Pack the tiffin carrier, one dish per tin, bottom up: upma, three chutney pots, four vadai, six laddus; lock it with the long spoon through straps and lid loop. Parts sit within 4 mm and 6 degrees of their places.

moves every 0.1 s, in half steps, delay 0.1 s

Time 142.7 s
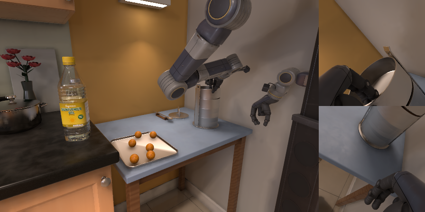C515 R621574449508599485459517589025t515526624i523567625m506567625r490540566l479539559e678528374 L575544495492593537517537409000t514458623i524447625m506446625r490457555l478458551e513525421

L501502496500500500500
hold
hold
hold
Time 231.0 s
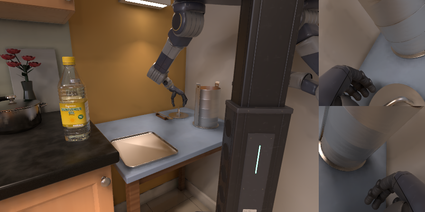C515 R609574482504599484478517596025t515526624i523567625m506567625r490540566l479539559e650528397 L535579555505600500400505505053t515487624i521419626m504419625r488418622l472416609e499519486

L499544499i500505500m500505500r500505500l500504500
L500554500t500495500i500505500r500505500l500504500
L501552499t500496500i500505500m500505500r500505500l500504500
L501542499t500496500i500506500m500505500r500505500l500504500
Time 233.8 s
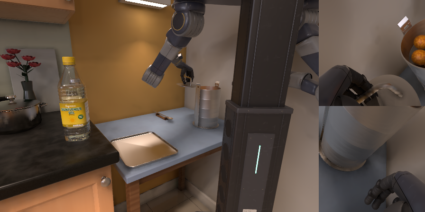C515 R609574482504599484478517596025t515526624i523567625m506567625r490540566l479539559e650528397 L548536545505600502406506466023t516472624i520434625m504434625r488439622l473437609e493522477

L564464428499478499500
L562492423500482500500t500482494m501507497
L558512428500486500500
L542522443
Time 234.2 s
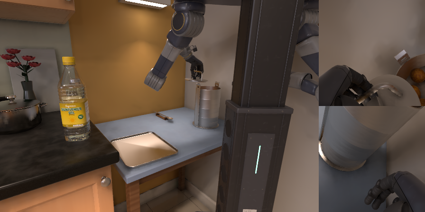C515 R609574482504599484478517596025t515526624i523567625m506567625r490540566l479539559e650528397 L561529531505600503412506452023t516472624i520434625m504434625r488439622l473437609e497527472

L525524462499498499500
L510514482
hold
L500500497
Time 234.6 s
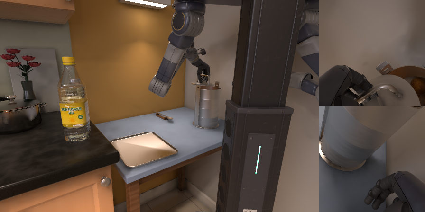C515 R609574482504599484478517596025t515526624i523567625m506567625r490540566l479539559e650528397 L567533522505600503414506449023t515472624i520434625m504434625r488439622l473437609e502533465

hold
L501500496
L506508489500502494500
L512516480502504487500
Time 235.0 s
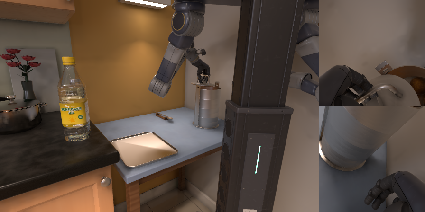C515 R609574482504599484478517596025t515526624i523567625m506567625r490540566l479539559e650528397 L567534522505600503414506449023t515472624i520434625m504434625r488439622l473437609e502533465

L516512473503502492500
L516506471504500499500
L516502471506500503500
L516500473507500504500
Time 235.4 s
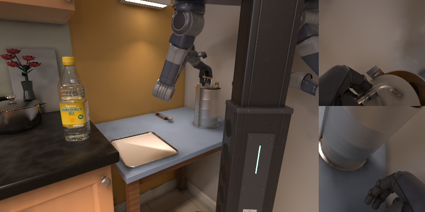C515 R609574482504599484478517596025t515526624i523567625m506567625r490540566l479539559e650528397 L571536517511599504414512450023t515472624i520434625m504434625r488439622l473437609e507537456

L512500478e510504482
L509500480501500501500e506504486
L506502489500500500500
L504504493499500499500
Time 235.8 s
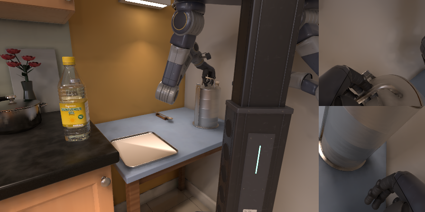C515 R609574482504599484478517596025t515526624i523567625m506567625r490540566l479539559e650528397 L573537513509599508414511451023t515472623i520434625m504434625r488439622l473437609e510538452

L501506496494500497500
L499506499493500496500t502483495
L497506500494502497500
L499508501
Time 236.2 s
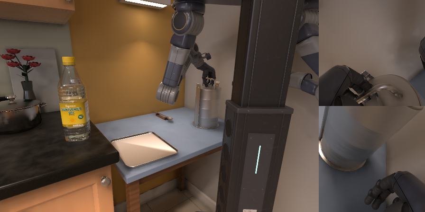C515 R609574482504599484478517596025t515526624i523567625m506567625r490540566l479539559e650528397 L574538512511599505414512450023t514472623i520434625m504433625r488439622l473437609e511539451

hold
hold
hold
L500502500496500499500
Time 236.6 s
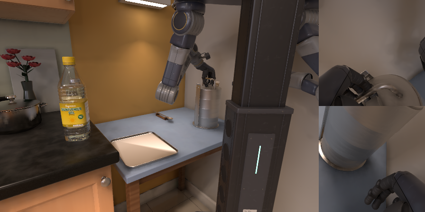C515 R609574482504599484478517596025t515526624i523567625m506567625r490540566l479539559e650528397 L573538513511599504414511451023t515472623i520434625m504433625r488439622l473437609e510538452

L500498500
L500498497496502499500
L500498494499500499500
L502502493
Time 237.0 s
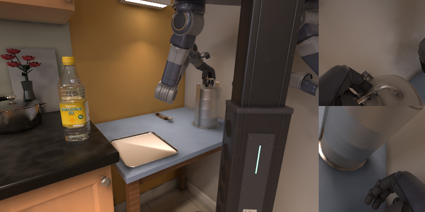C515 R609574482504599484478517596025t515526624i523567625m506567625r490540566l479539559e650528397 L573538513512599501414510451023t515472623i520434625m504434625r488439622l473437609e509538454

L500504494
hold
L500506497
Lt503484496i500513496m500508497
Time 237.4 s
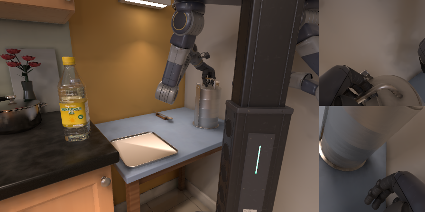C515 R609574482504599484478517596025t515526624i523567625m506567625r490540566l479539559e650528397 L573538512512599501414511450023t514472623i520434625m504433625r488439622l473437609e510538452

hold
hold
hold
L500500497
